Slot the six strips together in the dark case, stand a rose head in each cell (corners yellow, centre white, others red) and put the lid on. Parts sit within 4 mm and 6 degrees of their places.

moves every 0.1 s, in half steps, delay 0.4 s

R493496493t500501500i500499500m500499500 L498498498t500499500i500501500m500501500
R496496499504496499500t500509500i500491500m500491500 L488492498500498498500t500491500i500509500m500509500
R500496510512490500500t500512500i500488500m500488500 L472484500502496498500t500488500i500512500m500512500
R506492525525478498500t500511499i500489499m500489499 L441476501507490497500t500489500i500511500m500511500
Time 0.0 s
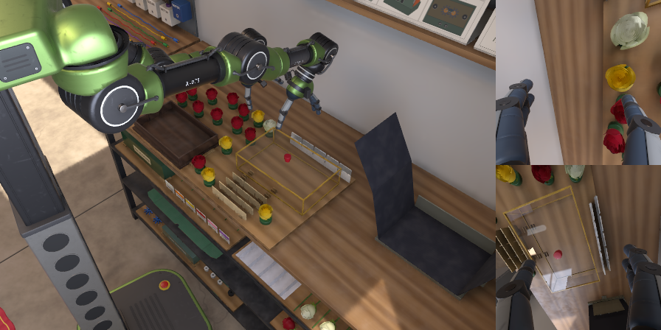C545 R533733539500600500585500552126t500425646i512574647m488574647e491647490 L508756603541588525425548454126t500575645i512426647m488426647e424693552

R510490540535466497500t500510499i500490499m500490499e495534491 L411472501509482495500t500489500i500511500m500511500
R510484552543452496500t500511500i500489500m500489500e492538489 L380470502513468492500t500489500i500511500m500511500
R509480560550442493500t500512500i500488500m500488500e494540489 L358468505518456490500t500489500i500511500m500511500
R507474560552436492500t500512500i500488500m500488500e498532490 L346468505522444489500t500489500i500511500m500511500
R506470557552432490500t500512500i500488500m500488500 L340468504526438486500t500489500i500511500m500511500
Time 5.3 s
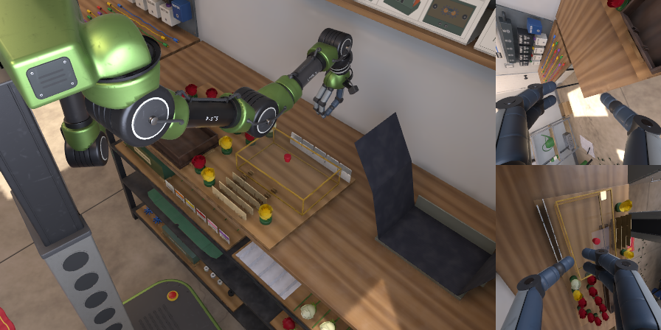C545 R555725534473594480424466445012t500485645i512514646m488514646e497675472 L375727596495562578503579438065t500542645i512460647m488460647e380716487

L494502501 B507470517
B504483509
hold
hold
hold
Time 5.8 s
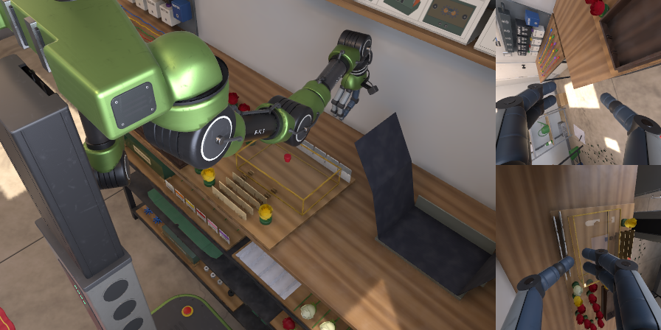C545 R567725532474594478430466437012t500485645i512514646m488514646e516675465 L382727575487562578510579439065t500542645i512460647m488460647e399716467

hold
hold
hold
hold
hold
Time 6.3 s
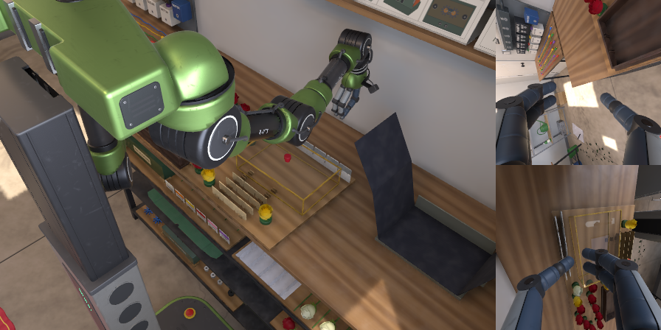C545 R566725533475594477430466437012t500485645i512514646m488514646e519675464 L381727574486562577511579439065t500542645i512460647m488460647e402716464

hold
hold
R498500498 L498502498
R501510496e502508502 L500510498e498512502
R501524496e502522502 L501524496e498526502
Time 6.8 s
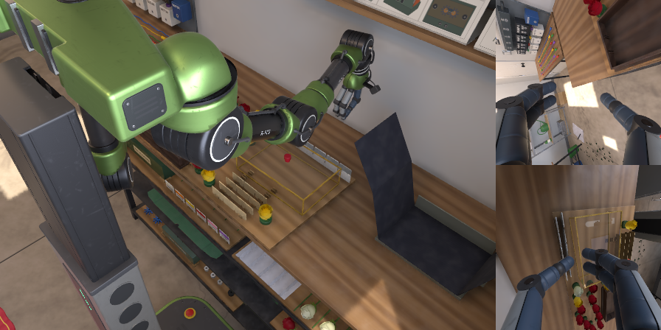C545 R568725532475594477430466437012t500485645i512514646m488514646e519675464 L382727573486562577511579439065t500542645i512460647m488460647e402716464

R501540496e502538502 L501538496e500542502
R498552498e502546502 L500552498e500550500
R498562498e502550500 L498564498e501552496
R498560498e502552500 L498562498e501552496
R498556498e502550500 L498556498e500552498
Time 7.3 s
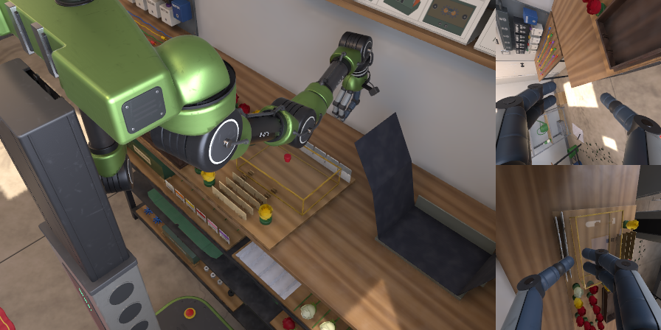C545 R567728533475594477430466437012t500485645i512514646m488514646e519676464 L382730573486562577511579439065t500542645i512460647m488460647e402717464

R501552496e502548502 L498550498e500552502
R501550496e502548502 L500548498e497552504
R501550496e502548502 L500550498e498554502
R498550498e502550502 L500550498e498554502
R498550498e502550502 L498552498e500554502
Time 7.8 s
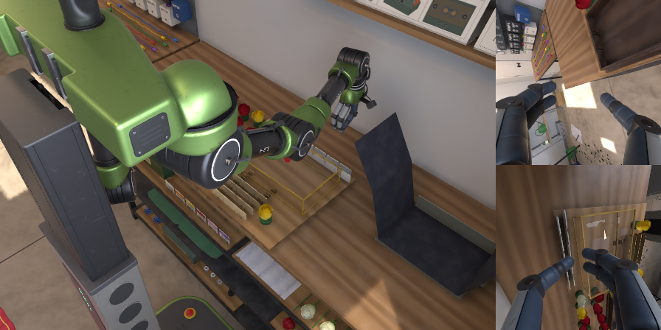C545 R567740533475594477430466437012t500485645i512514646m488514646e519687464 L382742573486562577511579439065t500542645i512460647m488460647e402728463

R498550498e502550502 L498550498e500554502
R498552498e502550502 L498552498e500554502
R498550498e502550502 L498550498e500554502
R498550498e502550502 L500552498e500554502
R498550498e502550502 L500552498e500554502
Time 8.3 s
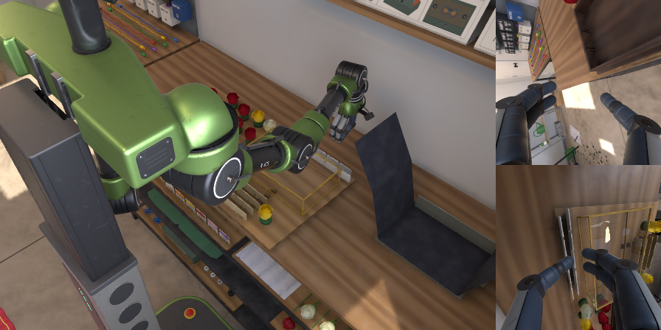C545 R567751533475594477430466437012t500485645i512514646m488514646e519698464 L382753573486562577511579439065t500542645i512460647m488460647e402739463

R500548498e502550502 L500548498e497554504
R500538498e502548502 L498536498e497554508
R501522496e502532502 L498522498e499538508
hold
hold
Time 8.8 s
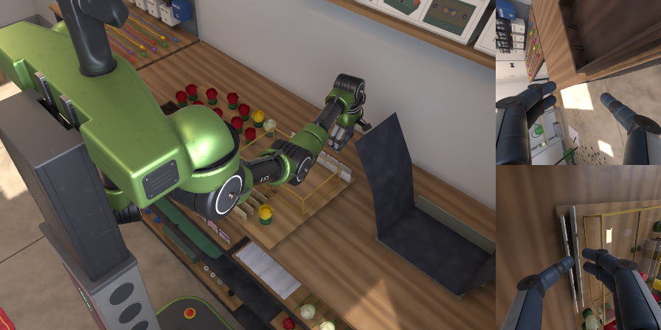C545 R567762533475594477430466437012t500485645i512514646m488514646e519710464 L382765573486562577511579439065t500542645i512460647m488460647e402750463

hold
R498500498
R498500498
hold
R498502498
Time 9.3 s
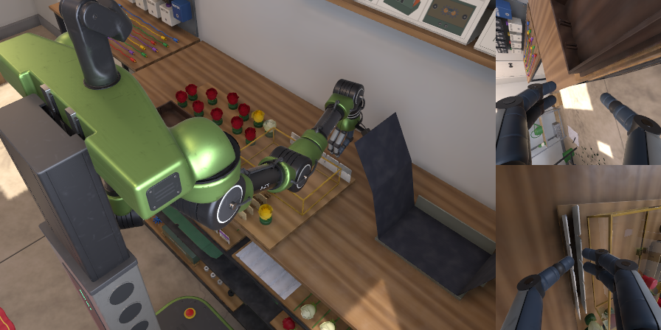C545 R567766533475594477430466437012t500485645i512514646m488514646e519716464 L382768574486562578511579439065t500542645i512460647m488460647e402757464

R500510500
R502518500
R504522503502500498500
R504520501
R502514500
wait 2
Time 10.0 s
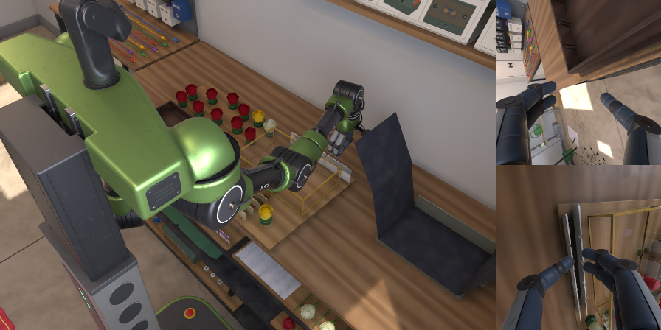C545 R567768533475594477430466437012t500485645i512514646m488514646e519716464 L382769573486562577511579439065t500542645i512460647m488460647e402757464

hold
R496502501
R493506505
R493510505
R495512503
R498516500
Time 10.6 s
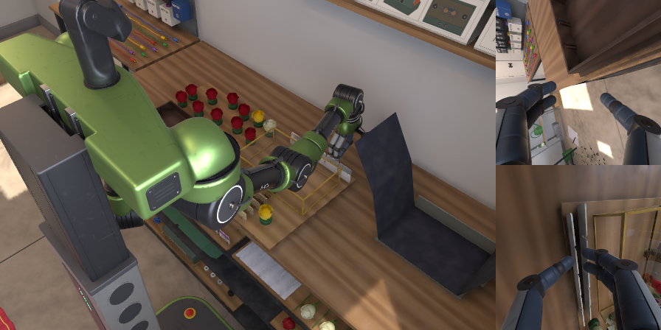C545 R568771533476594478430467436012t500485645i512514646m488514646e519716464 L382769573486562577511579439065t500542645i512460647m488460647e402757464

R500520498
R500522498
R500520498
R498514498
R499510496
